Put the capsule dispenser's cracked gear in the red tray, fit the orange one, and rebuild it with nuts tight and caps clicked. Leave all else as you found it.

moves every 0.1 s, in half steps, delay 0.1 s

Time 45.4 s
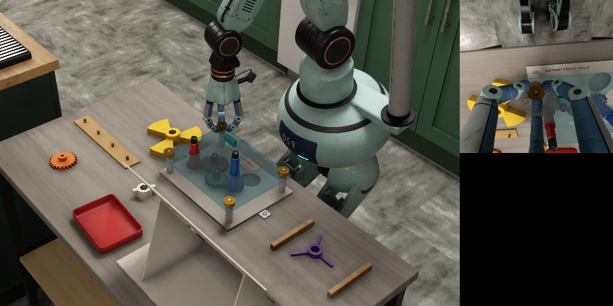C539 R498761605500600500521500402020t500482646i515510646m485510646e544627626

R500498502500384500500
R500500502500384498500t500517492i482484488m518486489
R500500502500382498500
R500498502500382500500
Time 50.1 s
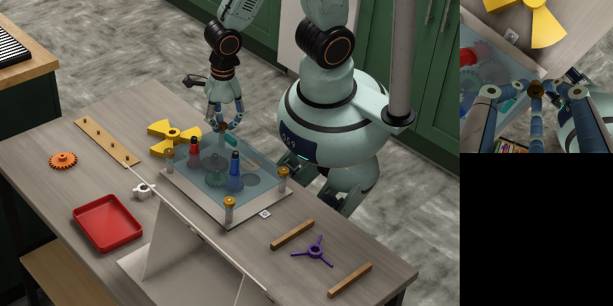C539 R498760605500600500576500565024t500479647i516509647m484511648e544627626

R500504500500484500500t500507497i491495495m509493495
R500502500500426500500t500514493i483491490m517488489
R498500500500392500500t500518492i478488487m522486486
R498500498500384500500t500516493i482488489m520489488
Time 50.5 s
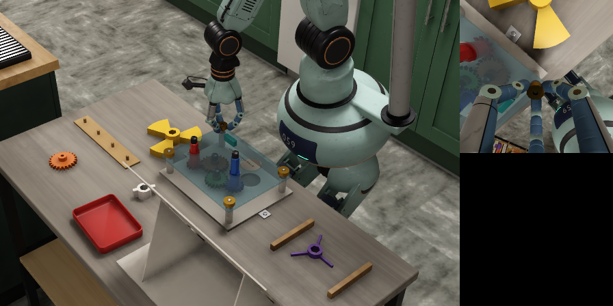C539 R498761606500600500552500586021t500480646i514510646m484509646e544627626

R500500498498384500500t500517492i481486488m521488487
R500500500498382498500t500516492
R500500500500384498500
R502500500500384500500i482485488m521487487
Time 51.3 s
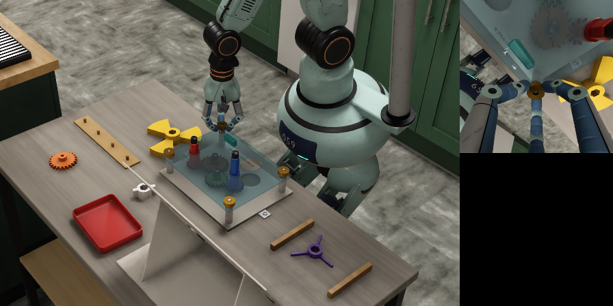C539 R498761605500600500406500533020t500481646i514510646m485509646e544627626

R504500500498382500500
R504500502498384498500
R502500502500382498500
R502500502500384500500
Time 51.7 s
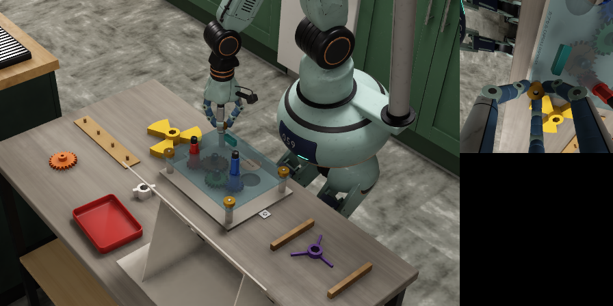C539 R498761605500600500415500447020t500481646i514510646m485509646e544627626

R502500502500384500500
R502500502500384498500
R502500502500384498500
R502500504500384500500i482484487
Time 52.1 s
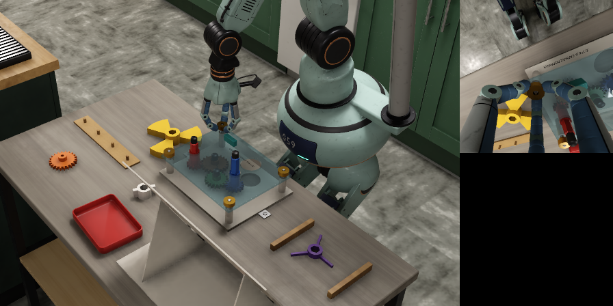C539 R498761605500600500488500401020t500481646i514510646m485509646e544627626

R502500504500382500500
R500500502500382498500
R500500502500384498500
R500500504498382500500
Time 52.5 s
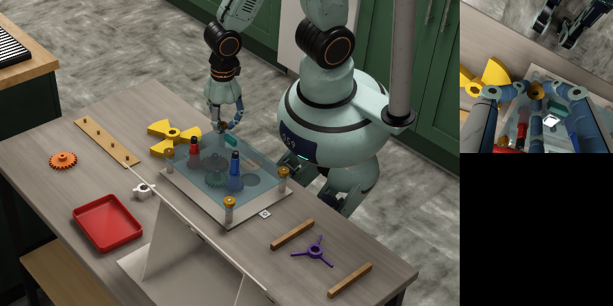C539 R498761605500600500570500428020t500481646i514510646m485509646e544627626

R500500502498384500500
R498500502500384500500i483484488
R498500502500410500500
R498500502500456500500
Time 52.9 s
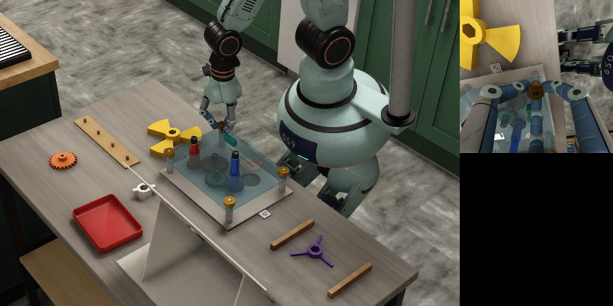C539 R499761605500600500600500506020t500481646i514509646m485509646e544627626

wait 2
Rt500513495i486489492m517490491
R498500500t500504498i495496497m506496497
Rt500499500i501500500m499500500
Rt500497500i503501500m497502500
Rt500496500i504502500m496502500
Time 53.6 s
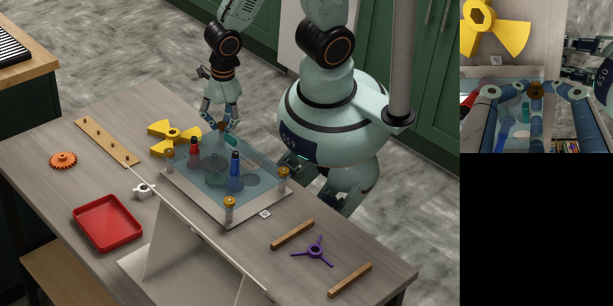C539 R499760605500600500599500517023t500480646i515510646m484510647e544627626

hold
Rt500499500
Ri502501500m498501500
R500498500500508500500t500499500i502500500
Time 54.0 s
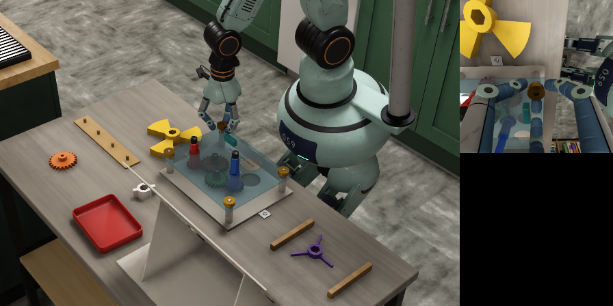C539 R498761605500600500599500517030t500476646i519512646m480512647e544627626

R500494500500550500500i502500500
R500490500500594500500
R502492500500612500500i501500500
R502496500502616500500
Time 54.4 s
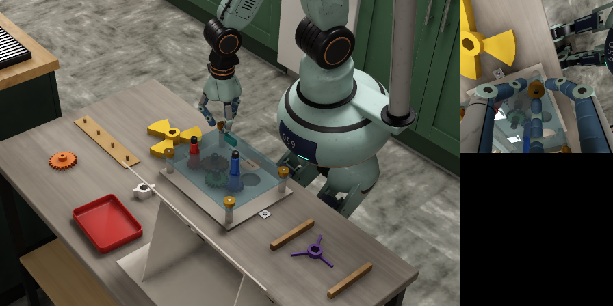C539 R498759605500600500591500459033t500475646i521512646m479512647e546627627

R500500500502616500500
R498502500502616500500
R500500500500618500500
R500500500500618502500
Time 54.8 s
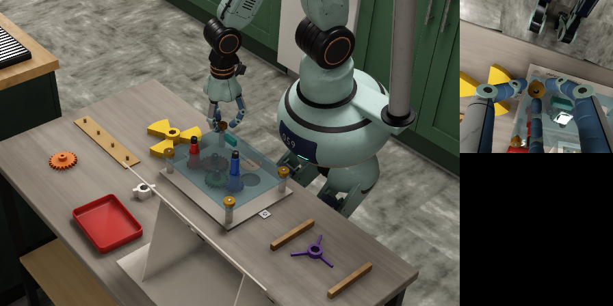C539 R498759605500600500537500407033t500475646i521512646m479512647e545627627

R500500500502616502500
R500500500502616500500
R500500500500618500500
R500500500500618500500
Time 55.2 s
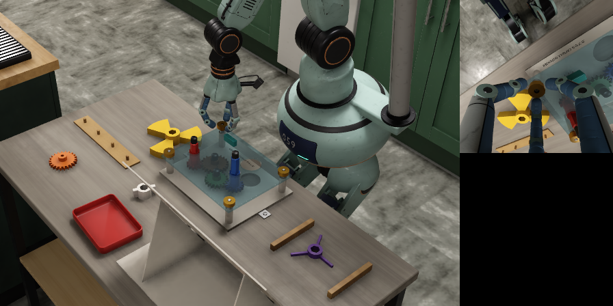C539 R498759605500600501450500413033t500475646i521512646m479512647e546627627

R500500500500616500500
R500500500500616500500
R500500500502618500500
R500500500502618500500
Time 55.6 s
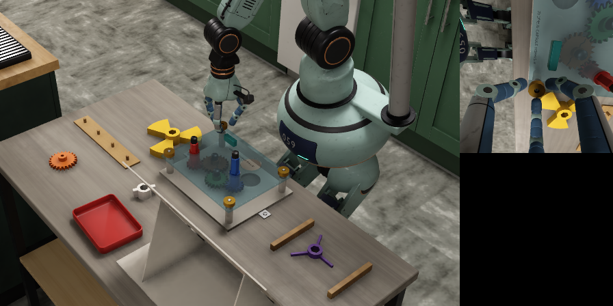C539 R498759605500600500401500484033t500475646i521512646m479512647e546627627

R500500500500618502500
R500500500500616502500
R500500500500616500500
R500500500502616500500
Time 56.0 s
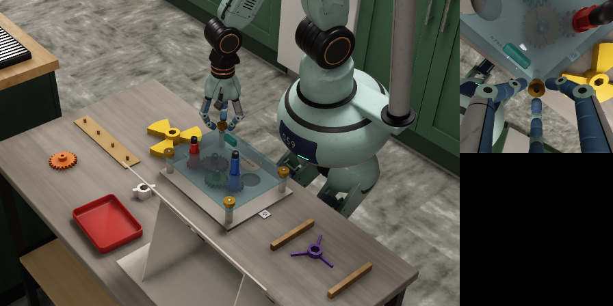C539 R498759605500600500426500567033t500475646i521512646m479512647e546627627

R500500500502616500500
R500500500500616500500
R500500500500618500500
R500500500502618500500t500505500i496497500m505497500
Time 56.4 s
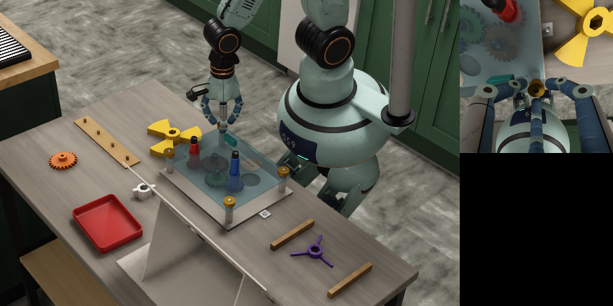C539 R498759605500600500516500599033t500475646i521512646m479512647e545627627

R500506500502616502500t500503500i499499500m502499499
R500510500502608502500t500504498i494497498m507496497
R500508500500568500500t500504500i496498500m504497500
R500502500500516500500t500499501m499500501
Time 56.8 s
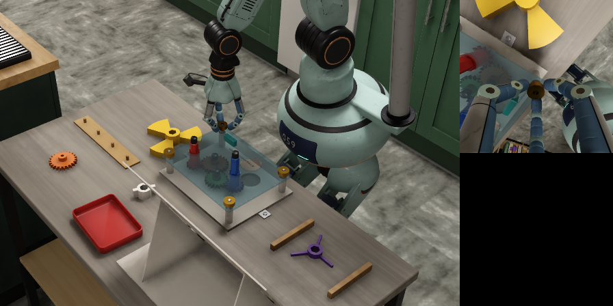C539 R498760605500600500578500562024t500479646i517510646m483510646e544627626

R500500500500454500500t500499500i501500500m499500500
R500500500500406500500t500503498i496498498m506497497
R500500500500386500500t500508497i491495495m510494495
R500500500498384500500t500509496i488493494m513493494
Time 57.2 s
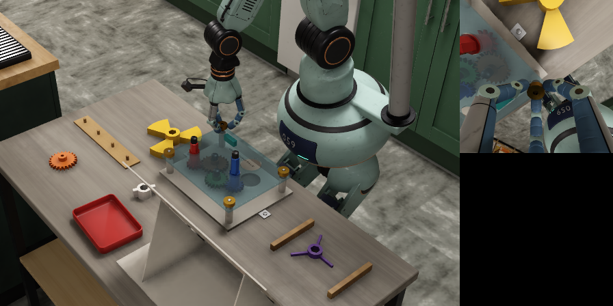C539 R498760605500600500542500591024t500479646i516511646m483509646e544627626

R500500500498382498500i489492494m511494495
R500500500500382498500
R500500500500382500500i490491494
R500500500498384500500
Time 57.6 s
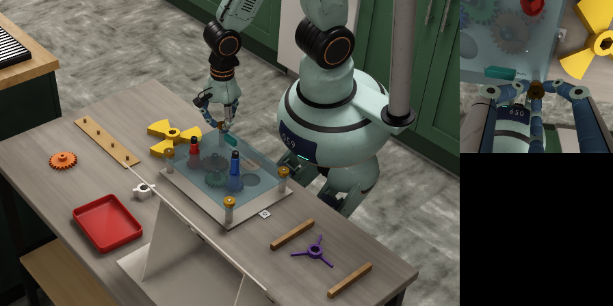C539 R498760605500600501455500589021t500480645i515511645m485509645e544627626

R502500500498384498500
R502500498500384498500
R502500498500382500500
R502500500498382500500
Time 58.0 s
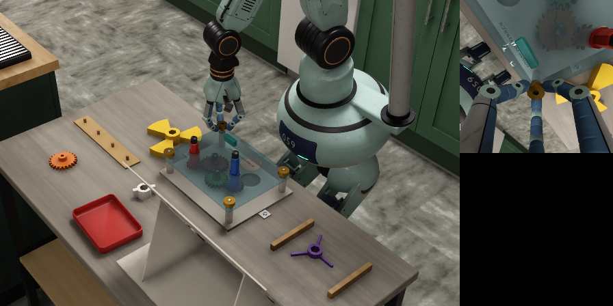C539 R498760605500600501402500522021t500480645i516510645m485509645e544627626

R502500500498382498500
R502500500500384498500
R502500500500384500500
R502500502498384500500
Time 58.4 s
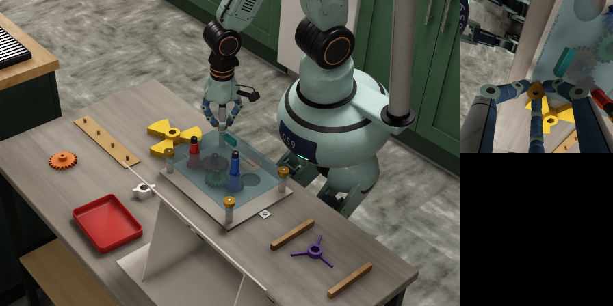C539 R498760605500600500429500429021t500480645i516510645m485509645e544627626

R502500502500384498500
R502500502500384498500
R502500502500382500500
R502500502500382500500
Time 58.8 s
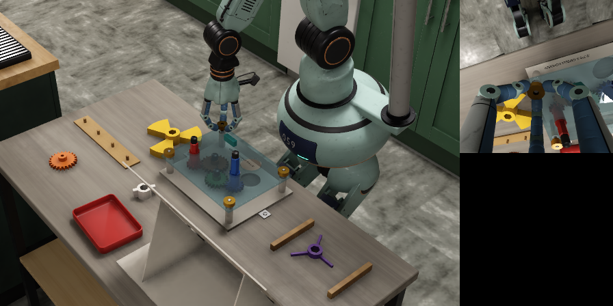C539 R498760605500600500499500400021t500480645i516510645m485510645e544627626

R502500502500384498500
R500498502500384498500
R500498502498384500500i490491494m509493494
R500500502498382500500
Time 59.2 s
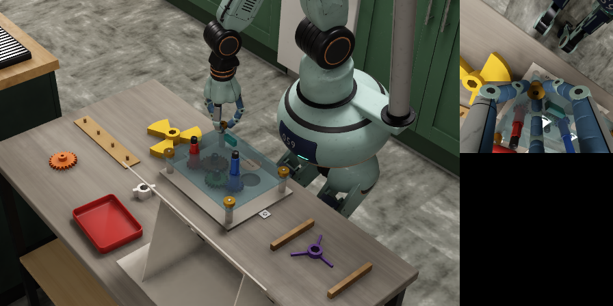C539 R498760605500600500584500446021t500480645i516510645m485509645e544627626

R500500502500382500500
R500498502500392500500
R500498502500434500500
R498496502500478500500
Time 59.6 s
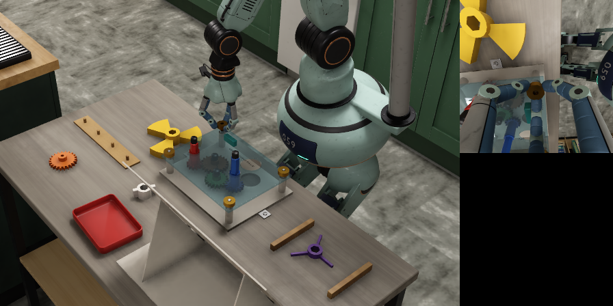C539 R499760605500600500599500513021t500480645i516509645m485509645e545627626

R498494500
R498492500
hold
Rt500505498i495494497m504496498
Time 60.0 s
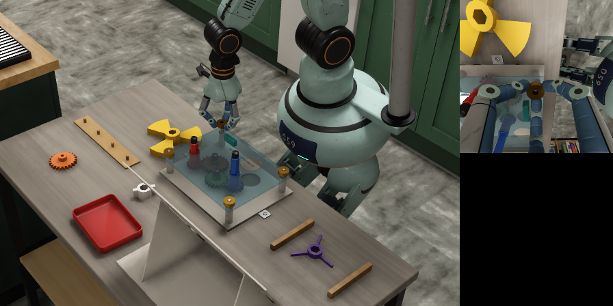C539 R499759605500600500598500517021t500480645i516509645m485509645e545627627

Rt500506498i493494497m506495498
Rt500507497i492493495m507494496
R500496500t500509496i490492494m509493495
R500482500
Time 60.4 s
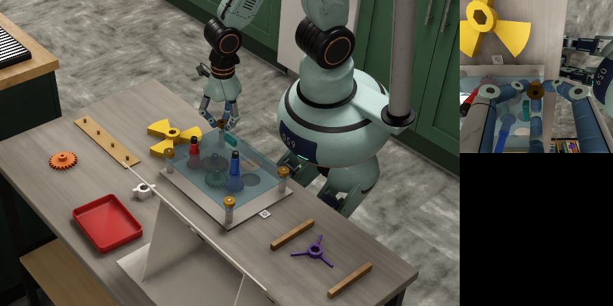C539 R499759605500600500599500517022t500480645i516509645m484509645e546627627

R498468502500508500500i491492495
R495466508500534500500t500506498i495495497m504497498
R489474513500562500500i494494497m505496498
R476496528500584500500t500507497i493494496m506495497
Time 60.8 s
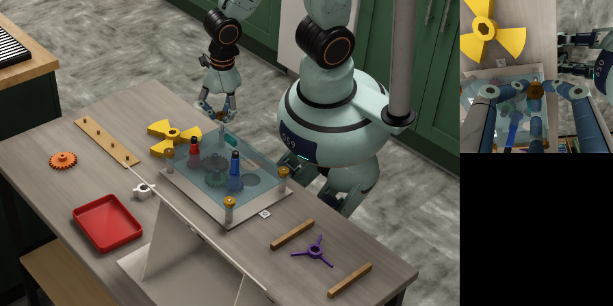C539 R498753606500600500600500499022t500479646i516509645m484508645e550625629

R463522545500596500500t500509496i491493495m508494496
R454538555502602500500t500510496
R451542561502606500500
R451544563502608500500
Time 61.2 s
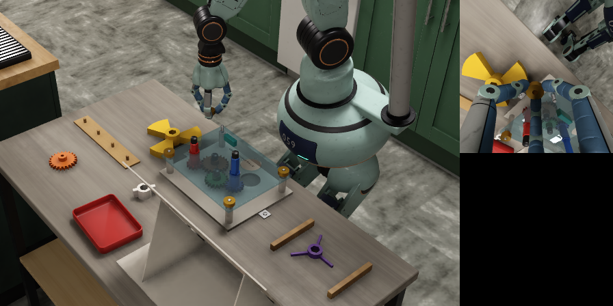C539 R489758617500600500573500432022t500479646i516509645m485508645e544627628

R449544562502610500500
R449544562502610500500
R451544561502606502500
R460542551502588502500
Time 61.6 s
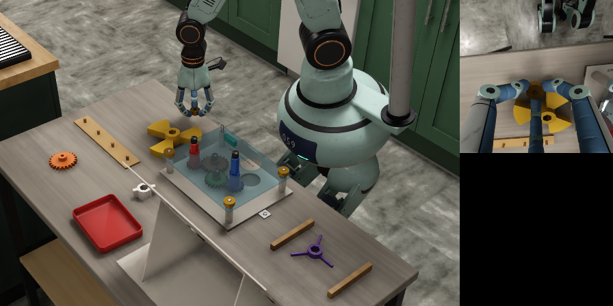C539 R478768631501600500498500400022t500479646i516509645m485508645e528632628

R471538538502566500500
R484532521502538500500
R496524506t500508497i493494496m506495497
R500512500t500507497i494494497m504496498
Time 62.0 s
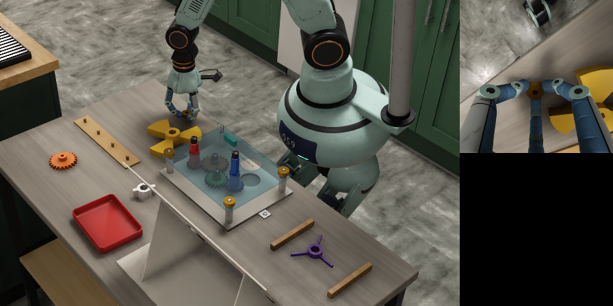C539 R473776638501600500457500410022t500479646i516509645m485508645e516638630

Ri495495497m503497498
hold
R500500500
Rt500505498i496496498m503497499
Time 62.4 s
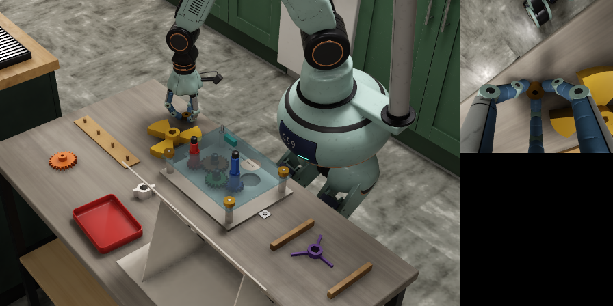C539 R473776638500600500458500409022t500479646i516509645m484508645e515638630

Rt500502499i498499499m501499499
Rt500499500i501500500m499500500
Rt500497500i503501500m497502500
Rt500496500i504502500m496502500
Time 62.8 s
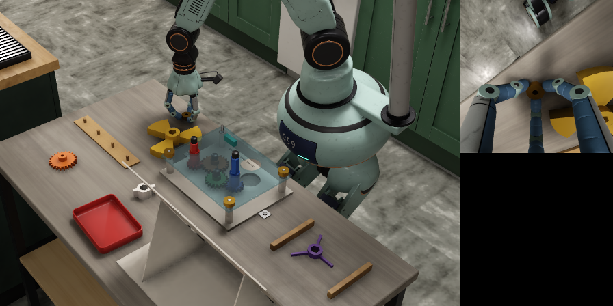C539 R473776638500600500458500409025t500477646i518510646m483509645e515638630

hold
Ri503502500m497502500
Ri503502501m497502501
Rt500499501m497502501
Rm498502501
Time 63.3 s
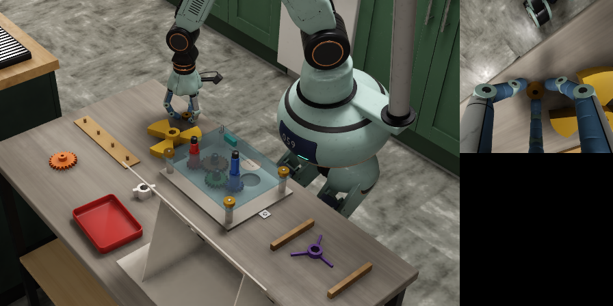C539 R473776638500600500458500409034t500475646i522512646m478512646e515638630

hold
Rt500499500i501501500
hold
R500498500
R500484500
R500470498500506500500
R499468488500532500500
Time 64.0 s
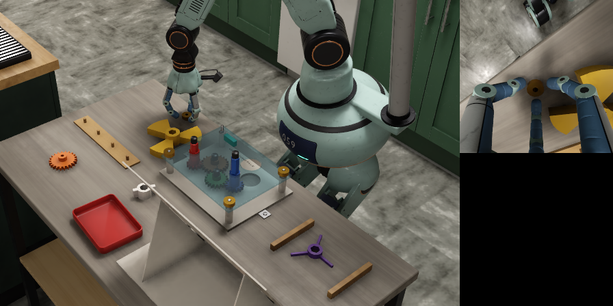C539 R473773637500600500456500410038t500473647i523513646m477513646e518637630

R496470474500562500500
R493474455500584500500
R494478443500598500500
R495478437500604500500
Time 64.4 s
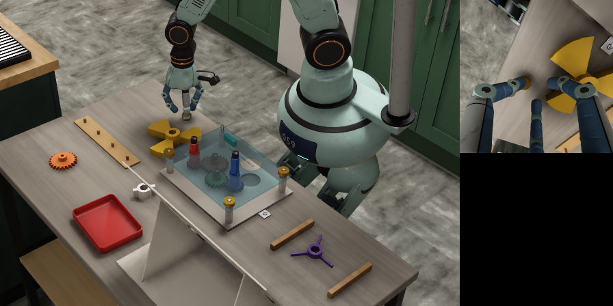C539 R472767629500600500413500450038t500473647i523513646m477513646e523634627

R493478437500602500500
R493478437500602500500
R493478435500604498500
R493476435500606500500
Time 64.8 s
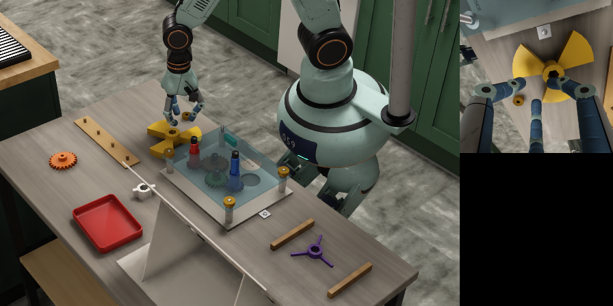C539 R470763616500600500401500517038t500473647i523513646m477513646e526634624

R493478437500604500500
R493478437500604500500
R493478437500604500500
R493478435500604500500
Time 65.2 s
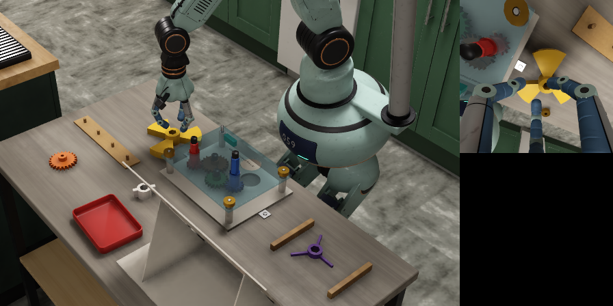C539 R469758602500600501442500581038t500473647i523513646m477513646e527634621

R493478435500604500500
R493478437500604502500
R493478437500604502500
R494484441500596500500
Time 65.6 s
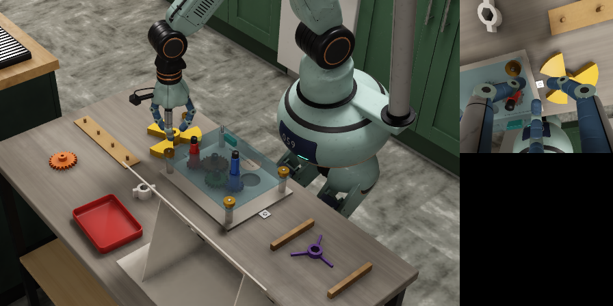C539 R467753588500600500517500599038t500473647i523513646m477513646e527635618

R494492449500584500500
R494508466500558500500
R499522482500532500500
R500518494
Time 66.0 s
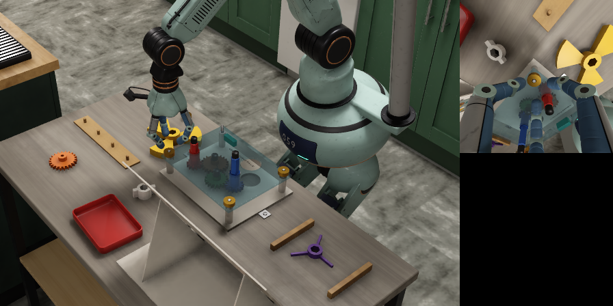C539 R466753578500600500565500576038t500473647i523513646m477513646e525637614

R500506498
hold
hold
R500514500
R498528500500502500500
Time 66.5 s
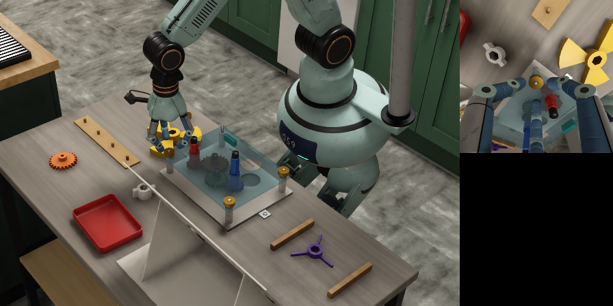C539 R466754578500600500567500574038t500473647i523513646m477513646e524638613

R498532500
R500528500
R502518500
hold
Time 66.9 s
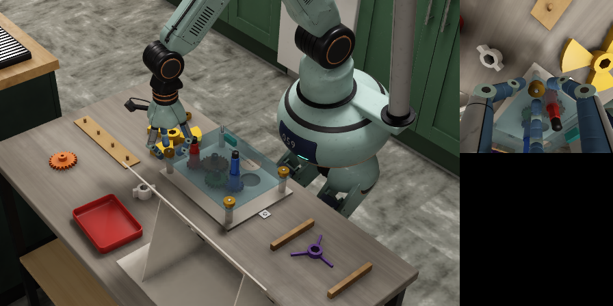C539 R466761578500600500568500574038t500473647i523513646m477513646e521640611

R500500500
Rt500506500i495497500m504497500
Rt500512500i490494500m510494500
Rt500512500i490494500
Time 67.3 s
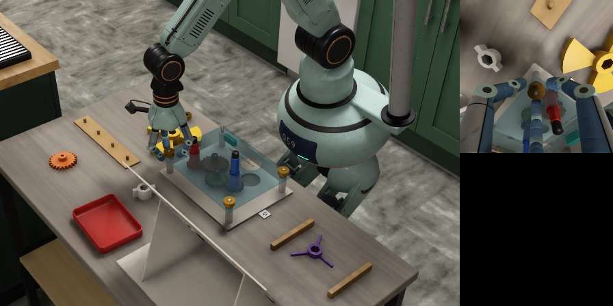C539 R466761578500600500568500574033t500476647i521512646m479512646e521640611

Rt500503499i497498499m504498499
Rt500506496i492496495m509495495
Rt500512493i485492491m516491490
Rt500513493i485491491
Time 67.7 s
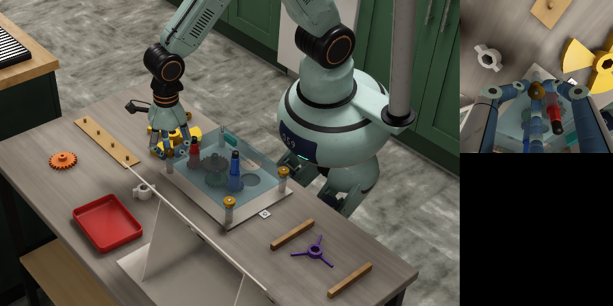C539 R466761578500600500568500574022t500481646i516509646m483509646e521640611

Ri486492492
Rt500510495i488493493m512493493
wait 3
R500498500500450500500
R500498500498402500500
R500498500498384500500t500511495i488492493m515493492
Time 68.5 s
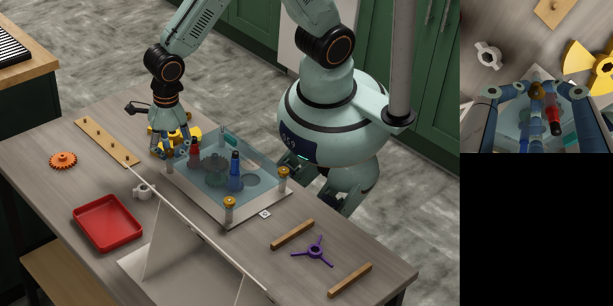C539 R466761578500600500546500589021t500481646i516510645m483508646e521640611

R500498500500384500500t500512494i486490492m517492491
R500498500500384500500t500514493i484489490m519491489
R500498500498384498500t500515493i483489490m520491489
R500498500498384498500
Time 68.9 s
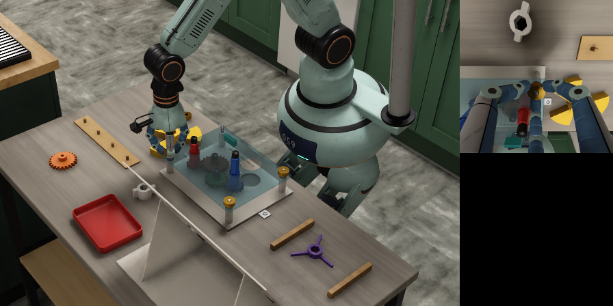C539 R466761578500600500471500596021t500481646i516509645m483508646e521640611

R500498500500384500500
R500498500500384500500
R500498500498384500500
R498498500498384498500
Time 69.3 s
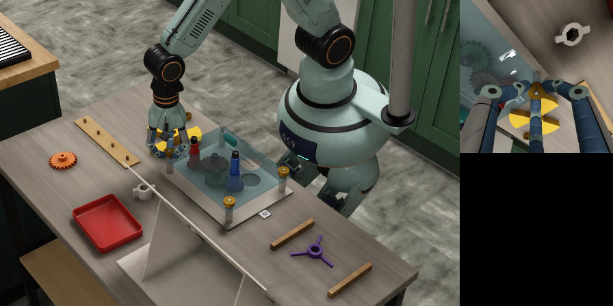C539 R466761578500600501408500538021t500482646i516510645m483508645e521640611

R500498500500382498500
R500498500500384500500
R500498500498384500500
R500498500498384500500i483488490
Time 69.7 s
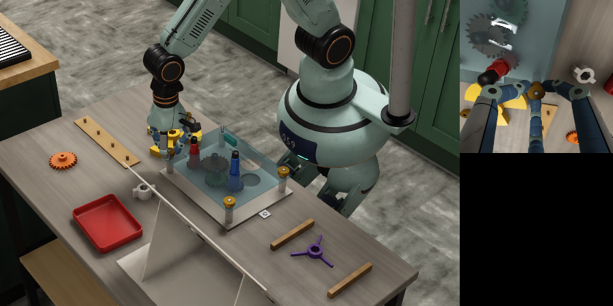C539 R466761578500600500417500444021t500482646i516509645m484508645e521640611

R500498500500384500500
R500498500500384500500
R500498500500384498500
R500498500500384498500
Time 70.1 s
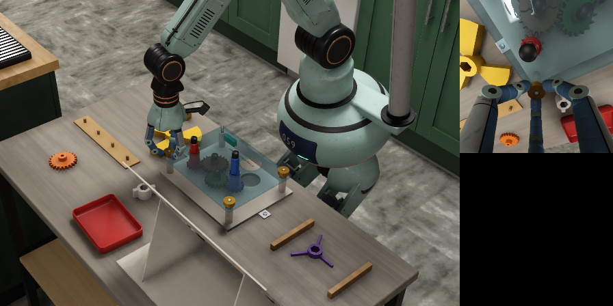C539 R466761578499600500480500402021t500482646i516509645m484509645e521640611

R500498500498384500500
R500498500498384500500
R500498500500384500500
R500498500500382500500
